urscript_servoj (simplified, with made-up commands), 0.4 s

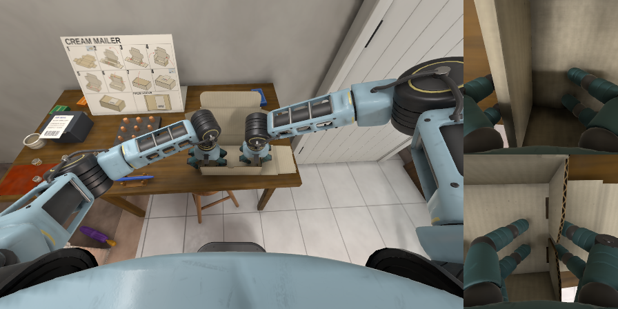R joints 97 21 -124 102 -105 61 -3, 458 -86 22, 21 -9 -97, -2 -100 9, 29, tips 18 -22 131, 19 23 126, -19 23 128, -19 -21 128. L joints 51 26 -71 97 -128 97 -25, 436 92 10, 3 9 -100, 2 -100 -9, 59, tips 19 37 120, 19 -38 120, -19 -38 120, -19 35 119. Torso joints 675. Base. Head 0 58. Camera 119 1 581, 53 0 -85, 0 -100 0
right: servoj([1.6906, 0.3692, -2.1703, 1.7798, -1.8307, 1.0667, -0.0532])
right: rq_move(189)
right: set_thumb([0.018, -0.022, 0.131])
right: set_index([0.019, 0.023, 0.126])
right: set_middle([-0.019, 0.023, 0.128])
right: set_ring([-0.019, -0.021, 0.128])
left: servoj([0.8892, 0.4609, -1.2461, 1.6991, -2.2372, 1.6964, -0.4360])
left: rq_move(120)
left: set_thumb([0.019, 0.037, 0.120])
left: set_index([0.019, -0.038, 0.120])
left: set_middle([-0.019, -0.038, 0.120])
left: set_ring([-0.019, 0.035, 0.119])
set_torso([0.675])
set_base([0.000, 0.000, 0.0000])
set_head([0.0006, 1.0118])

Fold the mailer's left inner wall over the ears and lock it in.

right: servoj([1.6906, 0.3702, -2.1691, 1.7750, -1.8259, 1.0661, -0.0606])
right: rq_move(190)
right: set_index([0.019, 0.023, 0.129])
right: set_middle([-0.019, 0.023, 0.130])
right: set_ring([-0.019, -0.021, 0.131])
left: servoj([0.8867, 0.4403, -1.2726, 1.6708, -2.2626, 1.6965, -0.4311])
left: rq_move(109)
left: set_thumb([0.019, 0.043, 0.122])
left: set_middle([-0.019, -0.039, 0.120])
left: set_ring([-0.019, 0.054, 0.123])
set_torso([0.674])
set_base([0.000, 0.000, -0.0003])
set_head([-0.0009, 1.0100])
